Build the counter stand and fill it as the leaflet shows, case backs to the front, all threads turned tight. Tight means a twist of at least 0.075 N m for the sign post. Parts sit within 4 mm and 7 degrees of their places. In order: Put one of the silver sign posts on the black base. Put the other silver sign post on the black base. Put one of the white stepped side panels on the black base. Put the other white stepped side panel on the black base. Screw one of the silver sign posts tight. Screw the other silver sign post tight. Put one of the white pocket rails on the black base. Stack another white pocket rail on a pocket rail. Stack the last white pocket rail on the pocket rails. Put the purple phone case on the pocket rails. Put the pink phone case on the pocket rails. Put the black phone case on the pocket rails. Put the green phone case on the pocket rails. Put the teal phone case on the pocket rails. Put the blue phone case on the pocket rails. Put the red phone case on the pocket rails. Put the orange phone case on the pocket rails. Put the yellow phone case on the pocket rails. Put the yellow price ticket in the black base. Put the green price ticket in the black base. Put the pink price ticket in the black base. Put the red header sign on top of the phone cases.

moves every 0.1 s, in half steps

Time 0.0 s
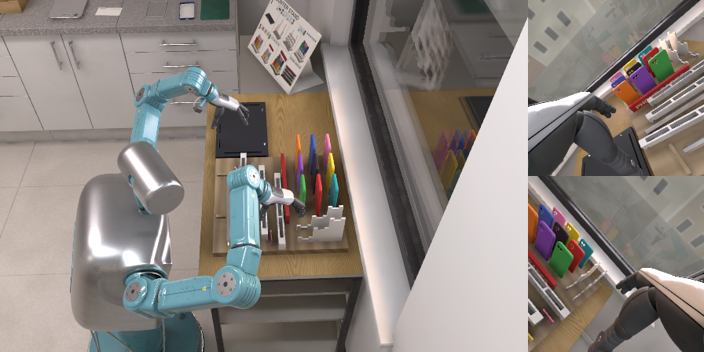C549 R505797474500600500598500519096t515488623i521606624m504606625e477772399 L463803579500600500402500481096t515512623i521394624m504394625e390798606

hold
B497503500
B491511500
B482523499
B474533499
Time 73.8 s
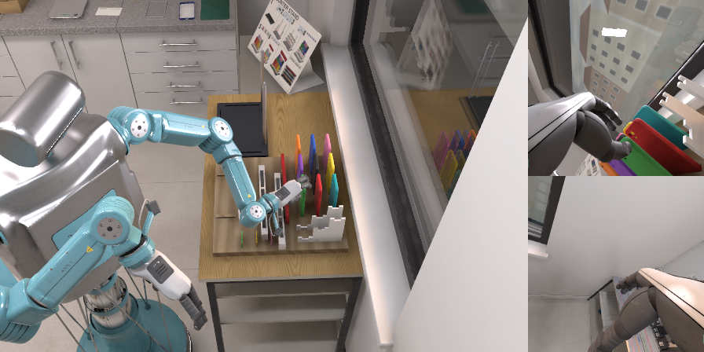C549 R452721362500600500579500438096t515488623i521606624m504606625e377713353 L526821516546566559442573463033t515477624i521430625m504430625e454775535

L514514488467480493500
L513516490467480493500
L513516490467478493500
L515514490467478493500
L515514490467480493500
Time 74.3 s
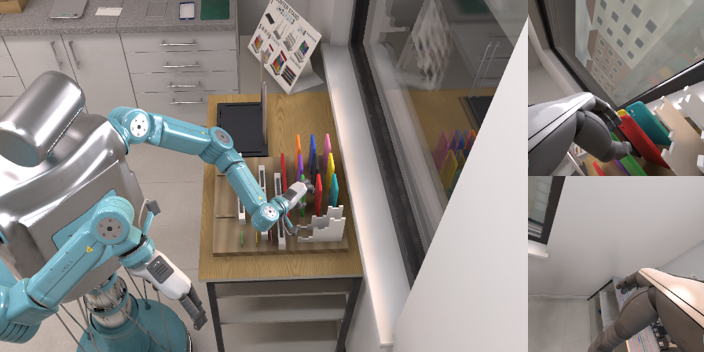C549 R452721362500600500579500438096t515488623i521606624m504606625e377713353 L529825513541580545457560433033t515477624i521430625m504430625e455779528

L513516490468480495500
L513516490468478495500
L513514490467478493500
L513516490468478492500
L513516490468478492500
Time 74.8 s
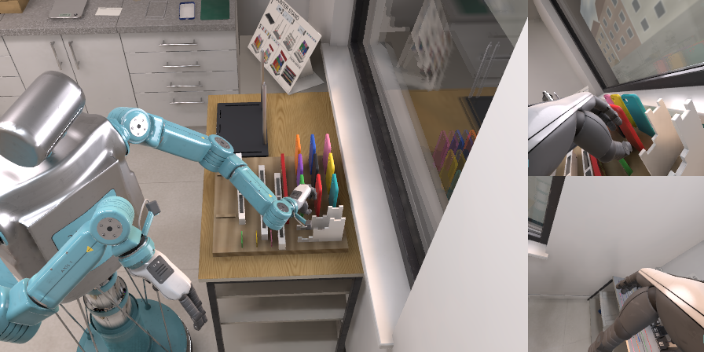C549 R452721362500600500579500438096t515488623i521606624m504606625e377713353 L533830509538588528476539411033t515477624i521430625m504430625e455782522

L513516490467478493500
L513516490467480493500
L513516490467480493500e505498488
L511518491467480493500e506500490
L511516491469480494500e503500489
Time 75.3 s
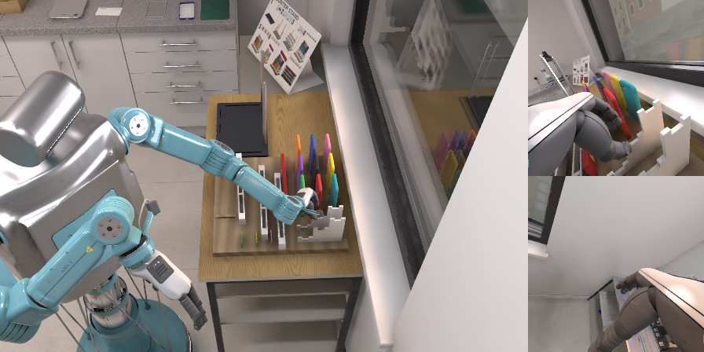C549 R452721362500600500579500438096t515488623i521606624m504606625e377713353 L536835506541591508495511401033t515477624i521430625m504430625e456783518

L510514492475482496500
L506508494482488496500
L503506498490494499500
hold
hold
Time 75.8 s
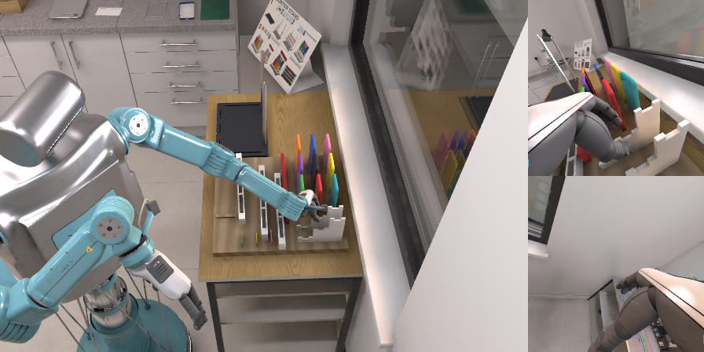C549 R452721362500600500579500438096t515488623i521606624m504606625e377713353 L537836505542591501503499400033t515477624i521430625m504430625e456783516

hold
hold
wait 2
L504510503t500495500i500505500m500505500
L507520505
L510528506m500505500
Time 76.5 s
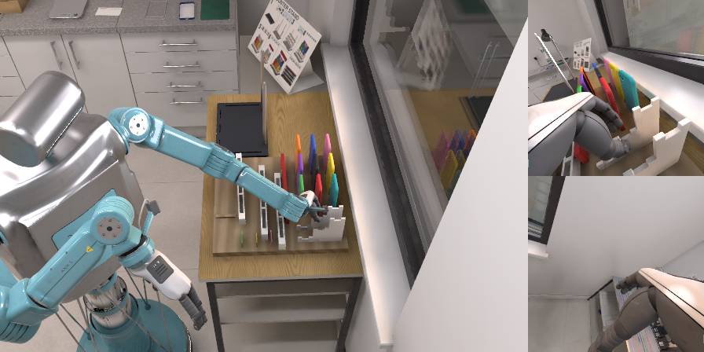C549 R452721362500600500579500438096t515488623i521606624m504606625e377713353 L538839506542591501503500400024t516473624i521434625m504434625e457783515

L513528502t500496500i500505500m500505500
L513528499t499496500i500505500m500505500
L513526499i500505500m500505500
L512526500t500496500i500505500m500505500
L511524499t500496500i500505500m500505500
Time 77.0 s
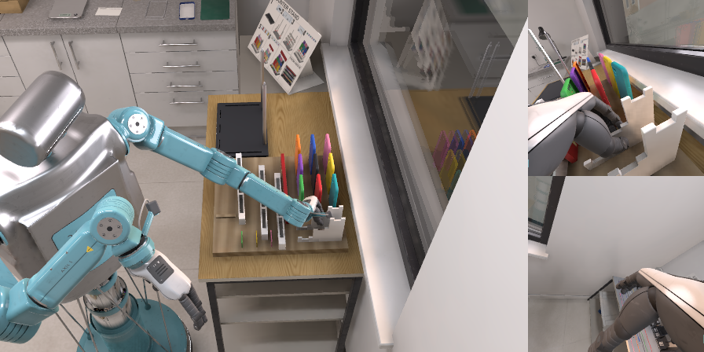C549 R452721362500600500579500438096t515488623i521606624m504606625e377713353 L542846506542591501503500400012t515468624i521441625m504441625e458782509

L506516499t500496500i500505500m500505500
Lt500496500i500505500m500505500
L501500502t500496500i500505500m500505500
Lt500496500i500505500m500505500
Lt500496499i499503499m500501499
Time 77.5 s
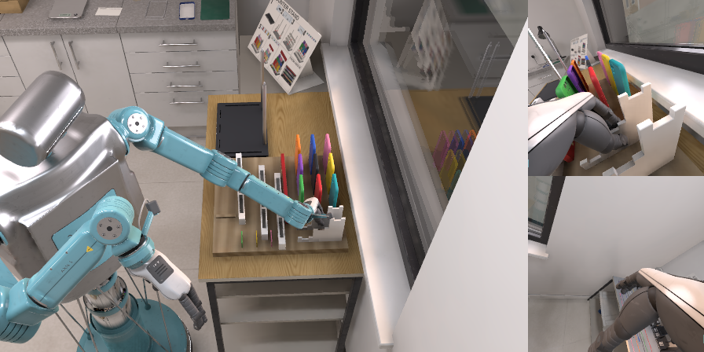C549 R452721362500600500579500438096t515488623i521606624m504606625e377713353 L542847506542591501503500400003t515465625i522447626m504447626e459782507

Lt501488496i499506497m500503498
Lt502481492i499510494m500505496
Lt502481492i499512494m500506496
Lt502481493i499513495m501508497
L500484500m501508497
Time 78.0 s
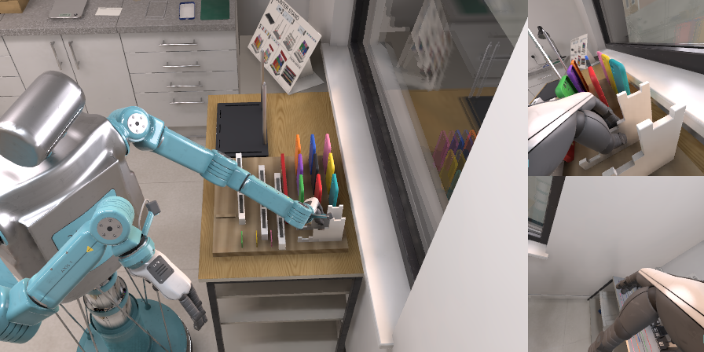C549 R452721362500600500579500438096t515488623i521606624m504606625e377713353 L542847506542591501503500400001t515462624i521447625m504447625e459782507

L500460500
L500434500
L498414501
L500398504
L504392511501500502500e515470540
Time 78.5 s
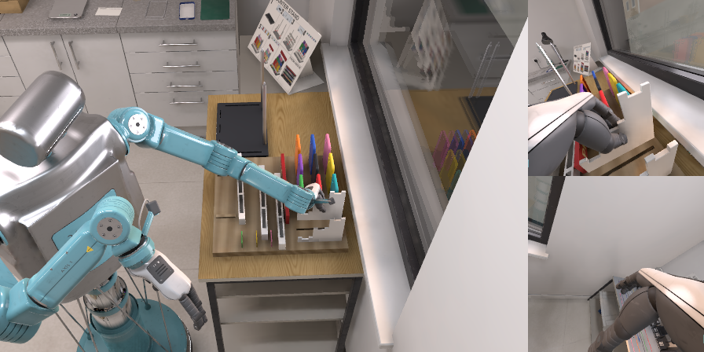C549 R452721362500600500579500438096t515488623i521606624m504606625e377713353 L542827507542591501503500400001t515463624i521447625m504447626e459780515

L511392519e519462535
L514394529504500503500e521460530
L516396537e520458528
L516396541504500503500
L508402548504500503500
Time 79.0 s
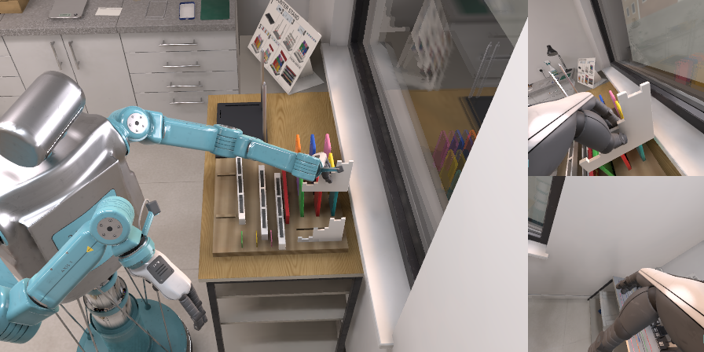C549 R452721362500600500579500438096t515488623i521606624m504606625e377713353 L546799515540591503503502400001t515463624i521447625m504447626e464770523

L493414561505502504500
L474438576507502505500
L452468586510500506500
L438492587510500506500
L436504582508500507500e449472593
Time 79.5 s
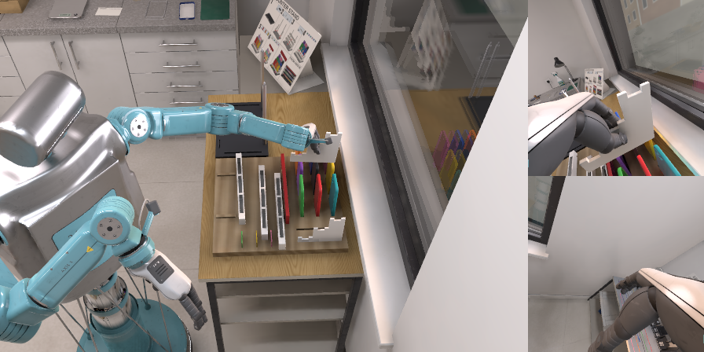C549 R452721362500600500579500438096t515488623i521606624m504606625e377713353 L535789536536593509501509400001t515463624i521447625m504447626e459763541

L437508576508502507500e445474583
L437508576508502507500e442488569
L435512577508500507500
L433514581508500507500
L430520585511500508500
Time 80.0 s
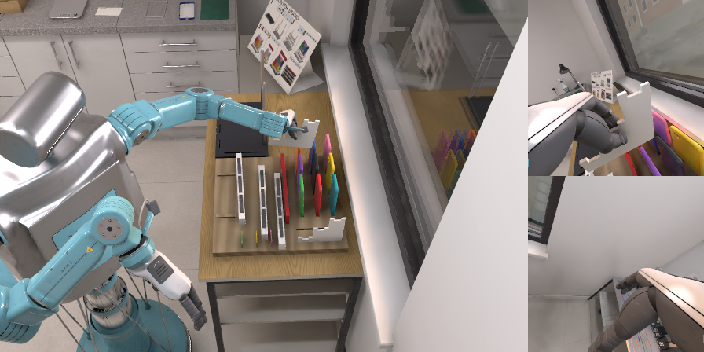C549 R452721362500600500579500438096t515488623i521606624m504606625e377713353 L518792556531594515499516401001t515463624i521447625m504447626e442762558

L430530585511500508500
L432542579510500506500e414528527
L436556570507500505500e417522523
L438566562507500505500e422520516
L439574559507500505500e422530504
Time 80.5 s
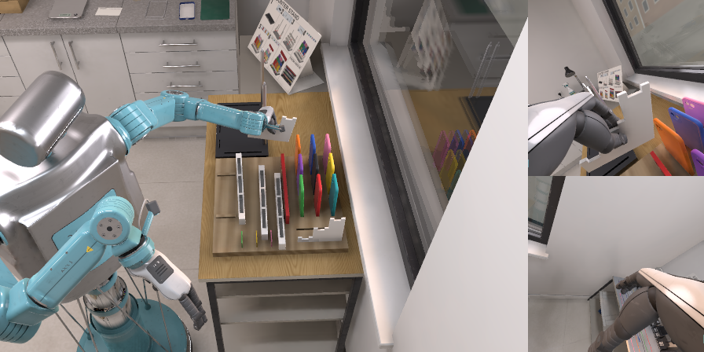C549 R452721362500600500579500438096t515488623i521606624m504606625e377713353 L500805575527594522497523403001t515463624i521447625m504447626e420770565

L440576556506500503500
L442576555506500503500
L442576555506500503500
L442576555506500503500e444506502
L442576555506500503500e450502500
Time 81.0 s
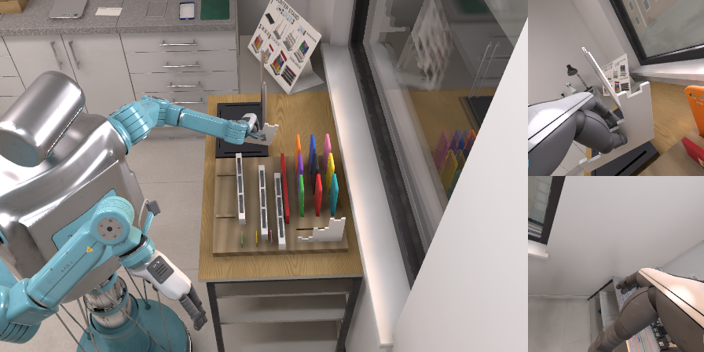C549 R452721362500600500579500438096t515488623i521606624m504606625e377713353 L485826590524593527496529404001t515463624i521447625m504447626e403774564

L447574552505500504500e460504497
L454570544505502504500e471508493
L471558525e485512490
L487542510e499514489
L498522501e503510494
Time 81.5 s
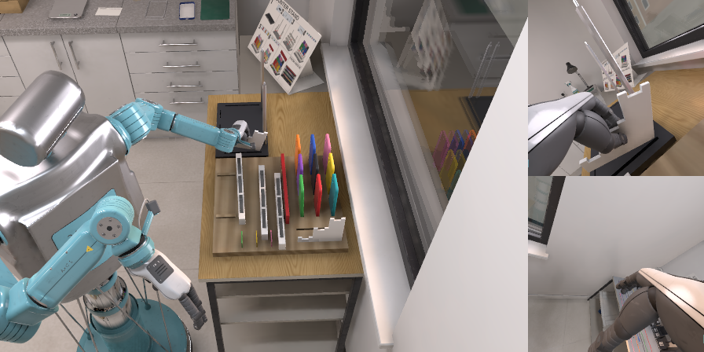C549 R452721362500600500579500438096t515488623i521606624m504606625e377713353 L477841598522593529494531405001t515463624i521447625m504447626e396777563

L500508500e503504498
hold
hold
hold
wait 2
L500502496504490495500
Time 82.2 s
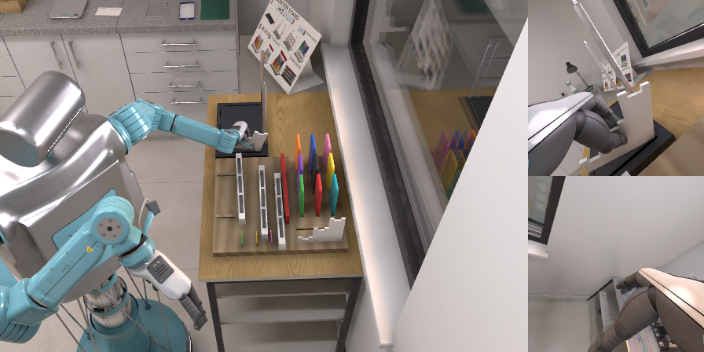C549 R452721362500600500579500438096t515488623i521606624m504606625e377713353 L477841598522593530495532405001t515463624i521447625m504447626e397777562

L498506492507482492500
L497512495504486495500
L499516498
L499510498497498499500
L499504498490500499500
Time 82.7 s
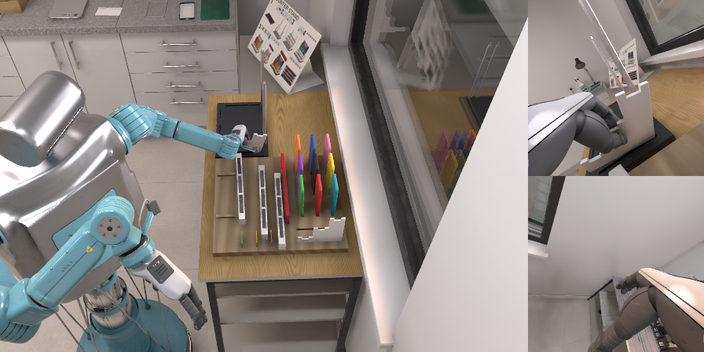C549 R452721362500600500579500438096t515488623i521606624m504606625e377713353 L476844596522592533504533406001t515463624i521447625m504447626e399781559

L499500507481500499500
L501500518472500499500
L503500521472500499500
L504500519477500499500
L505502518481500499500e505482513
